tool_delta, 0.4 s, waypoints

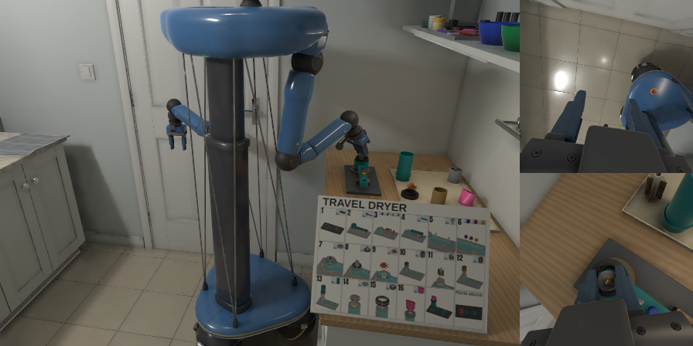R 461 613 1556, 44 80 41, 59 9 -80, 25. L -435 698 1845, 0 100 0, 99 0 -17, 56. Base. Camera 1547, 0 42 91, 100 0 0

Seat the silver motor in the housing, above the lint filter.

R497501500500500500475 L500500500 B500500500
